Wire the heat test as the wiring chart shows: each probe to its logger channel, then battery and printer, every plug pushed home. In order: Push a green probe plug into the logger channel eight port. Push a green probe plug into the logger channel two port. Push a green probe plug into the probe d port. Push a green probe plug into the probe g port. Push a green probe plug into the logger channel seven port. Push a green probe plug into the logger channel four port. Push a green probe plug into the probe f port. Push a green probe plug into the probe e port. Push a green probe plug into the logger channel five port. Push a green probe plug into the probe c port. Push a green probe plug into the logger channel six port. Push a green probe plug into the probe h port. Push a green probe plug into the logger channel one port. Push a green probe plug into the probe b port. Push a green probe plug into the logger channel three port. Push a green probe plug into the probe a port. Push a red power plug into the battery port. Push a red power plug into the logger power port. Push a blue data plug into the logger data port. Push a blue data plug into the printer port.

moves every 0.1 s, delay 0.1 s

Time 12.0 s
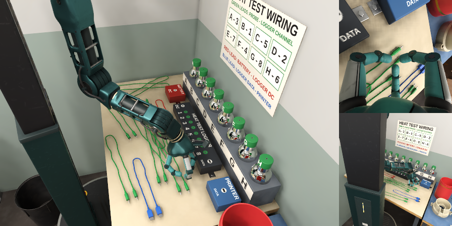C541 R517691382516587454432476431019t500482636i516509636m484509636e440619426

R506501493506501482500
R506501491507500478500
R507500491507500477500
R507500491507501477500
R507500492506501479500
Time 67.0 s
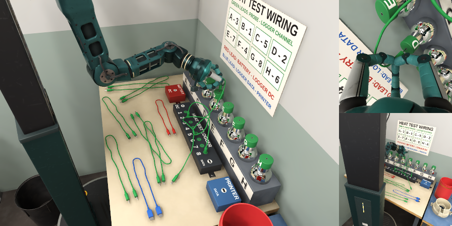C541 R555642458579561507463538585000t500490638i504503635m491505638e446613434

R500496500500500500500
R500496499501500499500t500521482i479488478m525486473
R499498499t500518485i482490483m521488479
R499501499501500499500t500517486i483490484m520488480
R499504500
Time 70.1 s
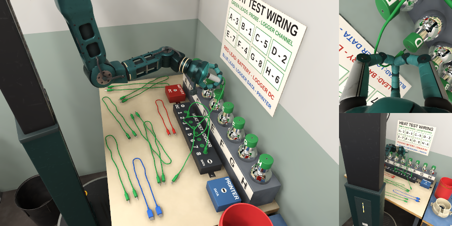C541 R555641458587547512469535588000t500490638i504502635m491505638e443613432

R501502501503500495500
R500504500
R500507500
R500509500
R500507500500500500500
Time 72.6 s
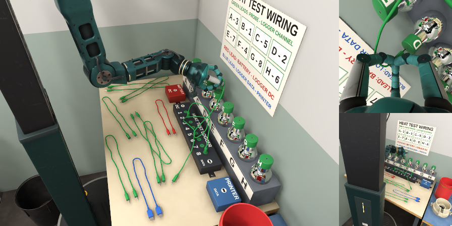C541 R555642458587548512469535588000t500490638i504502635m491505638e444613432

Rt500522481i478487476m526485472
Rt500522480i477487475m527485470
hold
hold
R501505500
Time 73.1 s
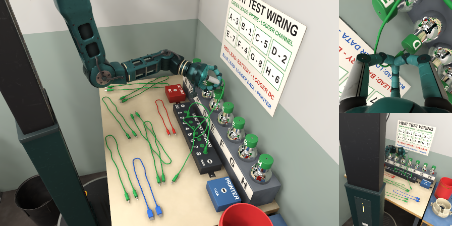C541 R555642458587548512469535588000t500490638i504502635m491505638e444613432

R501503500
R501502500
hold
hold
hold
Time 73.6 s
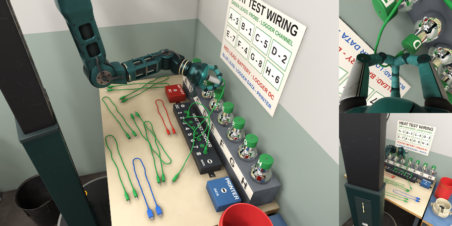C541 R555642458587549512468535588000t500490638i504502635m491505638e444613432

R500499500
R501496500
R500495500499500502500t500521481i479488477m525485472
R499497501499500504500t500518485i482490482m522487478
R499500501499499503500t500517486i483490484m521488480
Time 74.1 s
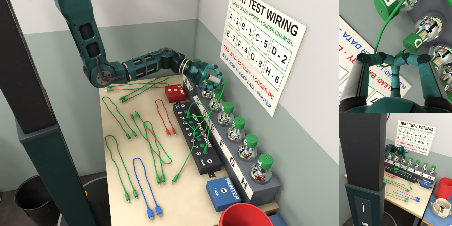C541 R555641458585551511467535588000t500490638i504502635m491505638e444613432

R500503500
R500508499500500501500
R500509500
R500508500t500518485i482490482m522487478
Rt500520483i480488479m524486475
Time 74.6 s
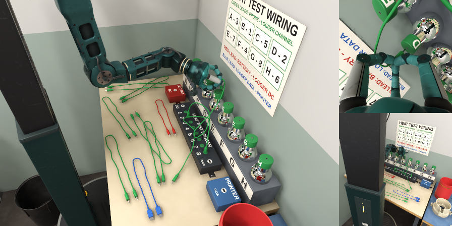C541 R555642458585552512467535587000t500490638i504502635m491505638e444613433

Rt500522480i478487476m526485471
Ri477487475m527485470
hold
R500505500
R500502500
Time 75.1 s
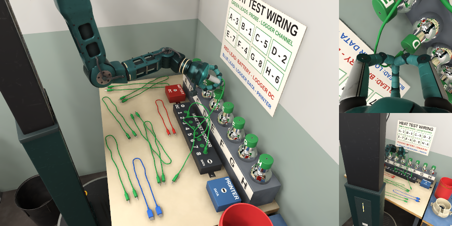C541 R555642458585552512467535587000t500490638i504502635m491505638e444613433

hold
hold
hold
R500502500
hold
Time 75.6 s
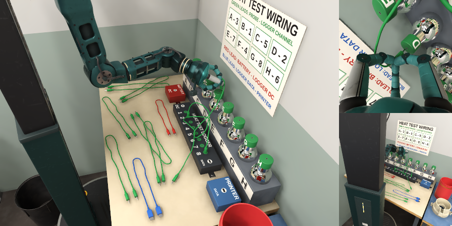C541 R555642458584553511466535587000t500490638i504502635m491505638e444613433

R501499500
R500496500
R500495500499500503500t500521481i479488477m525485472
R500497500498500505500t500518485i482490482m522487478
R500500500498500503500t500517486i483490484m521488480
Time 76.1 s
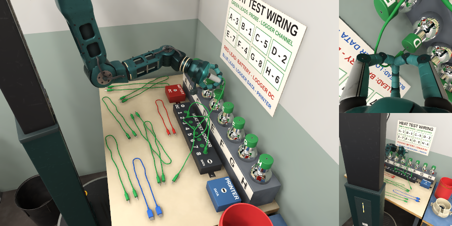C541 R555641458582555511465535587000t500490638i504502635m491505638e445613433

R500503500
R500507500
R500508500
R500508500t500518485i482490482m522487478
Rt500520483i480488479m524486475
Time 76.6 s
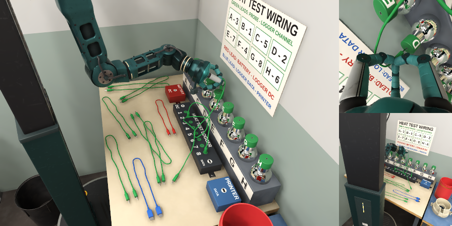C541 R555642458582556510465536587000t500490638i504502635m491505638e445613433

Rt500522480i478487476m526485471
Ri477487475m527485470
R501507500
R500505500
R500502500
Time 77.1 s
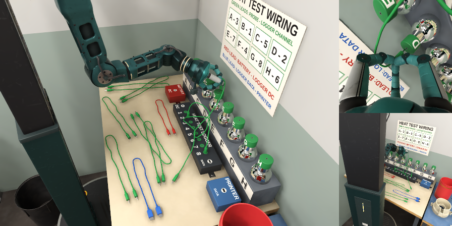C541 R555642458582556510465536587000t500490638i504502635m491505638e445613433

hold
hold
R500502500t500523480
R500502500500500501500
hold
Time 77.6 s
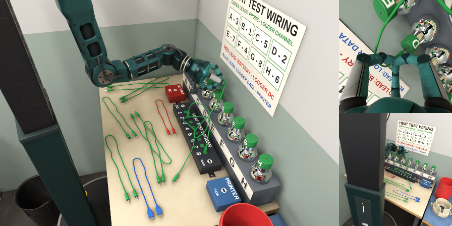C541 R555642458582557510465535586000t500490638i504502635m491505638e445613433

Ri477487474
hold
R500499500
R500496500
R500492500t500522481i478488477m526485472
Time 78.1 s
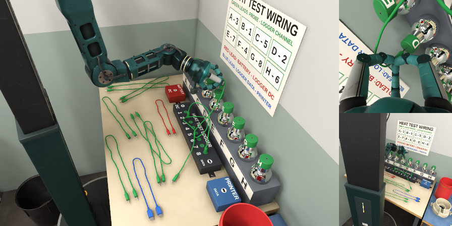C541 R555642458581557510464535586000t500490638i504502635m491505638e445613433

R500490500t500518485i482490482m522487478
Ri483490483m521488479
R500498500
hold
hold
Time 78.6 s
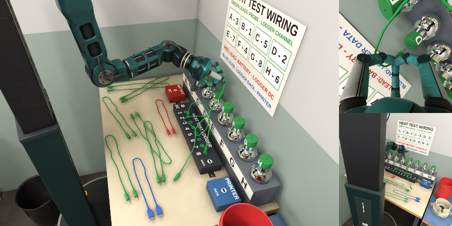C541 R555639458581557510464535587000t500490638i504502635m491505638e445613433

R499502500497499504500
R499505501494499508500
R499506500496500506500
R500506500
R500508500
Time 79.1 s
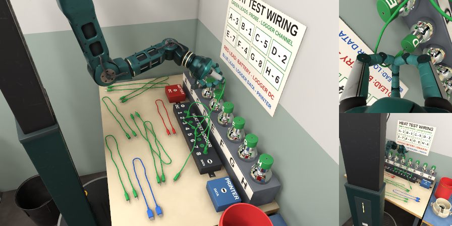C541 R554641458577564507461537584000t500490638i504502635m491505638e447613434

R500508500
R499507500i482489482m522487478
Rt500520482i480488479m524486474
R500507500t500522480i478487476m526485471
Rt500523479i477487474m527484469
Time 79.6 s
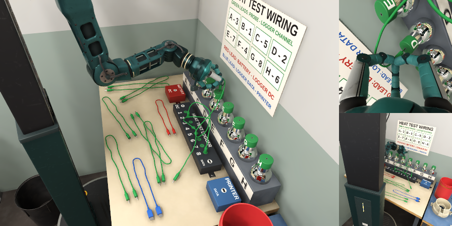C541 R554642458578563508462537585000t500490638i504502635m491505638e447613434

hold
R500505500
R500502500
hold
hold
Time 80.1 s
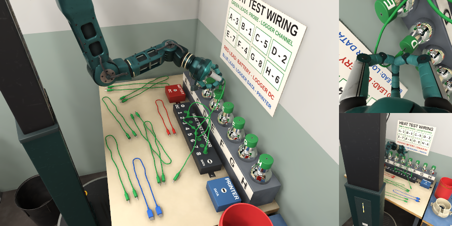C541 R555642458577563508461537584000t500490638i504502635m491505638e447613434

hold
hold
R499499500
R500496500
R501495500t500522481i478487477m526485472
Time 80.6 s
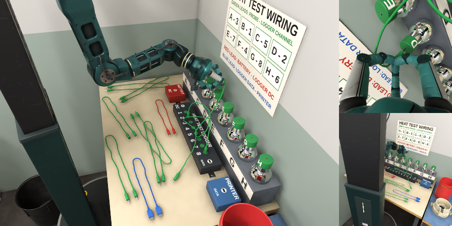C541 R554641458577564508461537584000t500490638i504502635m491505638e447613434

R501498501500500499500t500518485i482490482m522487478
R501501501i483490483m521488479
R500504500
R500506500
R500509500
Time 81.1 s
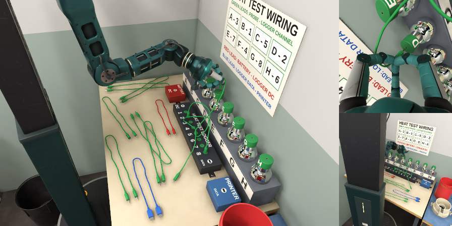C541 R555642458577563508462537584000t500490638i504502635m491505639e447613434

Rt500519484i482489481m522487477
Rt500521482i480488479m524486474
R500507500t500522480i478487476m526485471
Rt500523479i477487474m527484469
hold
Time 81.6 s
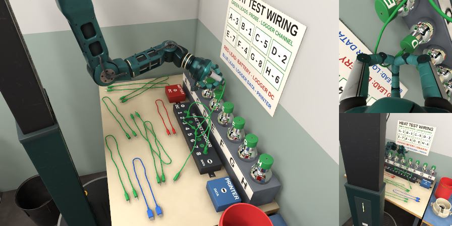C541 R555642458578562508462537585000t500490638i504502635m491505638e447613434

hold
R500505500
R500502500
hold
hold
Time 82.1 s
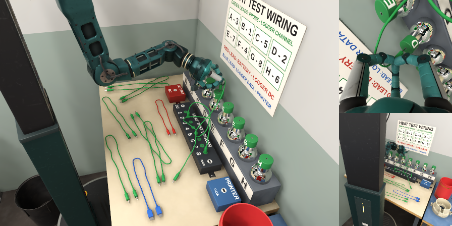C541 R555642458578563508462537584000t500490638i504502635m491505638e447613434

hold
hold
R500499500
R500496500
R501494500t500522481i478487477m526485472
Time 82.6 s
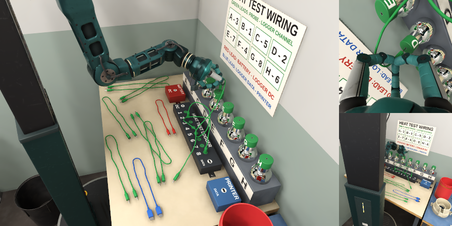C541 R555641458577563508461537584000t500490638i504502635m491505638e447613434

R500494500t500519485i482489482m522487478
Rt500518485i483490483m521488479
hold
R500500500
hold
hold
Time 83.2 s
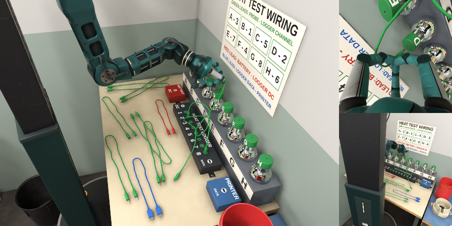C541 R555639458577563508461537584000t500490639i504502636m491505639e447613434

R498501498500500501500
R497503497
R497504498500500501500
R499506499
R500508500
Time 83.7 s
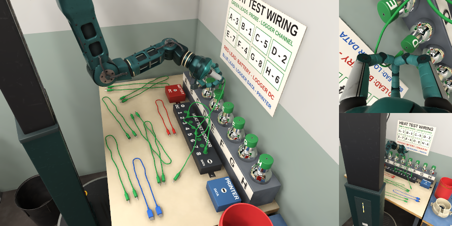C541 R554641457576564508461537584000t500490639i504502636m491505639e446613434

R500509500
R500506500
Rt500519484i482489481m522487477
Rt500521482i480488478m524486474
Rt500522480i478487475m526485471
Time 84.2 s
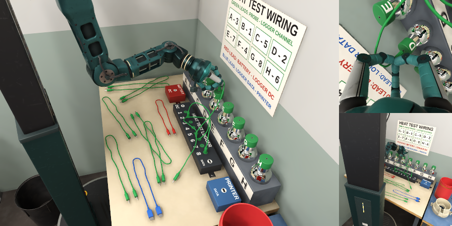C541 R554643457577564508461537584000t500490639i504502636m491505639e446613434

Rt500523479i477487474m527484469
R500502500
R500505500
R500509500
R500513500
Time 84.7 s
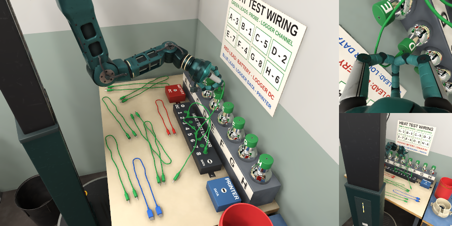C541 R554644457577563508461537584000t500490638i504502635m491505639e446613434

R499515500
R499514499
hold
R499507499
R499502499
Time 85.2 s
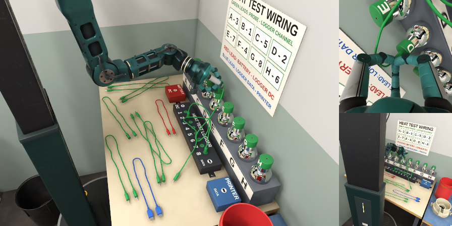C541 R554645458577563508461537585000t500490638i504502635m491505639e446613434

R500500499
R500498499
R499498499
Rt500521481i479488477m525485472
Rt500523479i477487474m527484469
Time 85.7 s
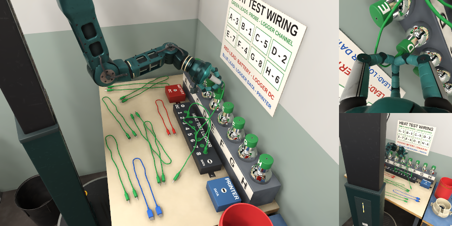C541 R554645457576564508461537584000t500490639i504502636m491505639e446613434

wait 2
Rt500516485i484491483m521488478
Rt500503494i499499495m506497491
Rt500492498i510506500m495503497
Rt500491499i512507501m493504498
Rt500490500m492505500
Rt500493500m495503501
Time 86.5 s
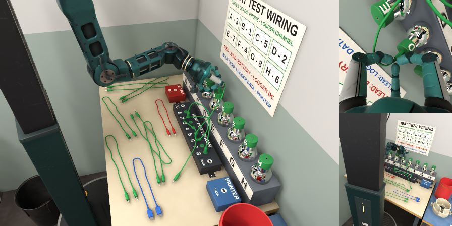C541 R554644457576564508461537584017t500482637i514508636m486508636e446613434

R500501500i502501501
hold
Rm501500500
R500499500t500502501
Rt500503501
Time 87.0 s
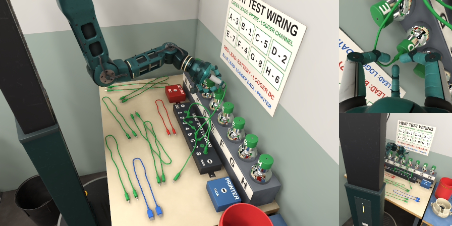C541 R554645457576564508461537584022t500479636i516509637m484509636e446613434

R498497500
R491489497501500500500
R483480492503501500500
R482476482510502499500
R485475471517504498500
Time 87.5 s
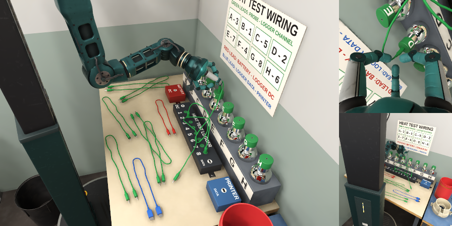C541 R548637453577563511462531587020t500481637i516509637m484509636e440613430

R489476465523505496500
R492478465527505494500
R492480468530506492500
R491482473532506491500
R490486478534506491500
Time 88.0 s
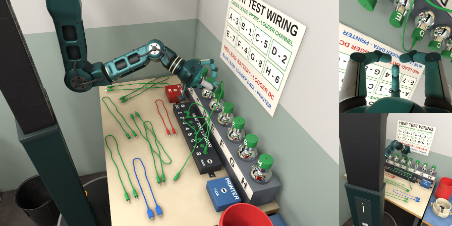C541 R543625437585543531472486595020t500481637i516509637m484509636e426613426

R490490482535506491500
R491495485536507492500
R493500486537507494500
R494503486537508494500
R494506486536509494500
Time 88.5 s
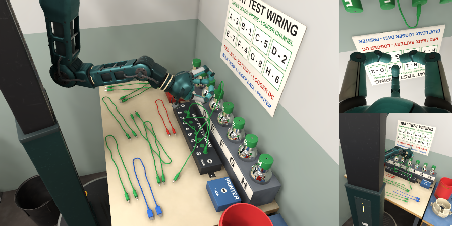C541 R539622427594503535478427565020t500481637i516509637m484509636e417611432

R493506484535510493500
R493506482535511493500
R494507479534512494500
R494507477533513494500
R493508476532514493500
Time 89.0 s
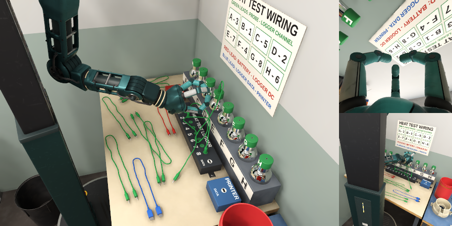C541 R536625417597478510477404518020t500481637i516509637m484509636e414610436

R492509475531514492500
R491510473530514492500
R491510473530515492500
R492510474529516492500
R492510475529516491500
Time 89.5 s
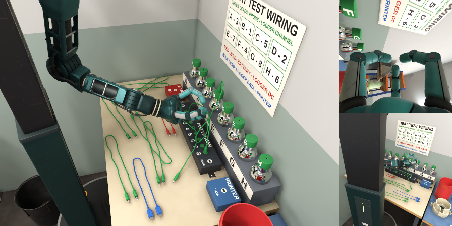C541 R531630401590471468462412473020t500481637i516509637m484509636e414610436

R492511475529516490500
R493512476529516490500
R494514479530516490500
R495515481530516490500
R496517483529517491500
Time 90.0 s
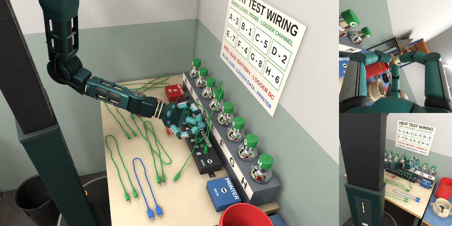C541 R527637388570486430435445447020t500481637i516509637m484509636e416611433

R497521486529518491500
R498524489529519493500
R498527492529519494500
R498530495528519496500
R497533497527519498500
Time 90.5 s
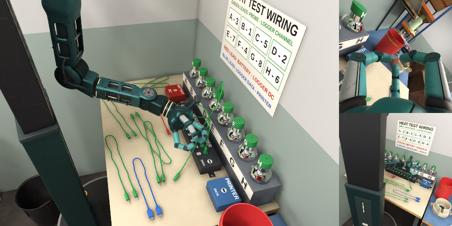C541 R525651381541523412413482455020t500481637i516509637m484509636e424613429

R496534499525520501500
R494535502525520503500
R494535506524519504500
R493536509524519505500
R493535513524519507500
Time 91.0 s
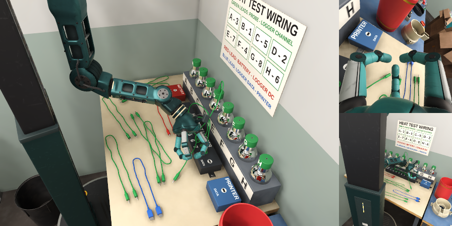C541 R521672384507563423402491484020t500481637i516509637m484509636e437614428

R492532515523517509500
R492529515521515509500
R492524514517512508500
R495514509510507505500
hold
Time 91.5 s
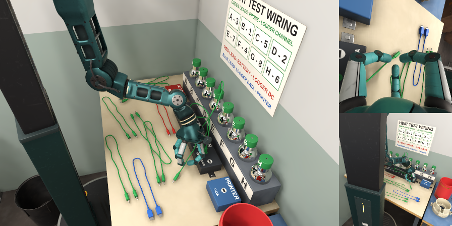C541 R516686391480583448402479504020t500481637i516509637m484509636e448613427

hold
R499499500500500500500
hold
R500501500
R496509501503503503500
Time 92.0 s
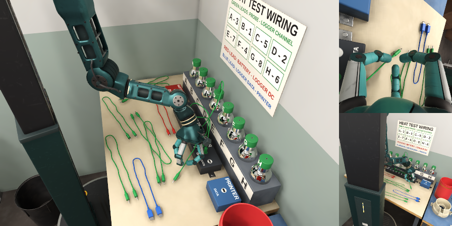C541 R516686392479584449402478504020t500481637i516509637m484509636e448613427

R493515502505505505500
R495511502504503503500
R498503501
hold
hold
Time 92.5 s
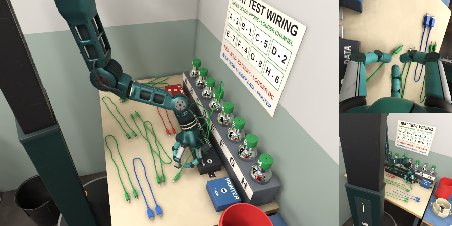C541 R514691392474585454404474507020t500481637i516509637m484509636e451612426

hold
hold
R497506495500499500500
R493511490500497500500
R491512488500497500500
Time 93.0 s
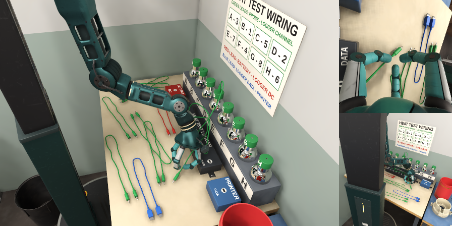C541 R512693390474585454404474505020t500481637i516509637m484509636e450613426

R492511489500497500500
R495511493
R498511498
R501509500
R501507501
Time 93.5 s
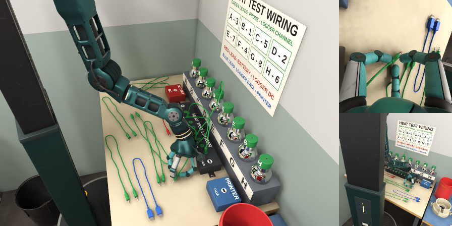C541 R510699387475585453404473503020t500481637i516509637m484509636e451612425

R500504501
hold
R499502500500500500500
hold
Rt500502500i497498500m501499501
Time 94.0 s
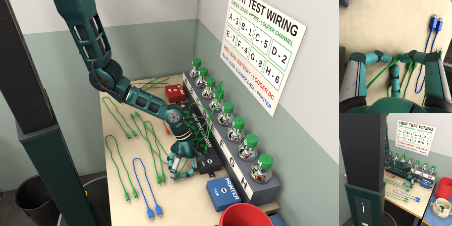C541 R510699387476585453404474502020t500482637i516509637m485509636e451612425

Rt500505500i495497500m503498501
hold
Rt500505500i500500499m504498500
Rt500505500m504498500
Rt500501499i498499499m502499499
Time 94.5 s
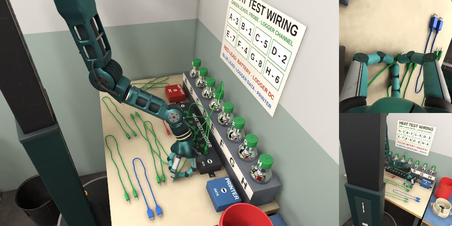C541 R510699388476585454404473502012t500487638i513508636m487507637e451612425

Rt500502497i494497497m504497496
Rt500503496i492496497m506496495
Ri494496496
Rt500505496i495497498m507496495
Ri497498499
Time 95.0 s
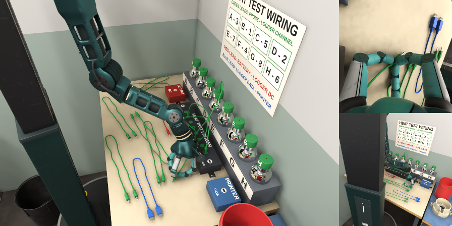C541 R510699388476585453404473502007t500487636i507504632m487507636e451612425

Ri499500501
Ri500500502m507495495
Rt500507495i498499501m510493493
R500499499t500508494i497498500m511492491
R500496499t500509493m512492490
R500493499i496498499m513491489
R499490500t500510492i496498498m513491488
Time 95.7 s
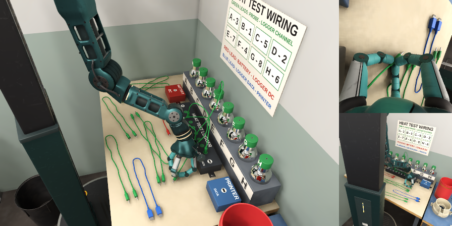C541 R510698387476585453404474502007t500487636i507504633m488507636e450613425

R499488500i495497497m513490488
R500487501t500511492i493496496m514490488
R500485500t500511491i493496495m514489487
R500485500t500512491i492496495m515489487
R500491500t500512490i492495494m515488485
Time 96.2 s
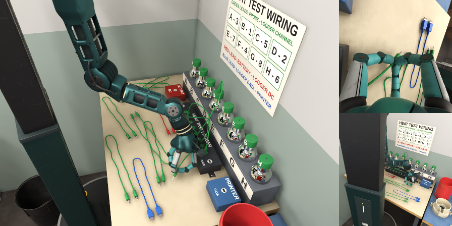C541 R510690387476585453404474502007t500487636i507504634m488507636e446613426

Rt500513490i491495494m516488485
Rt500513489i491495493m516488484
Ri490494493m517487483
Rt500514488m517487482
R500506500i489494492m518486482
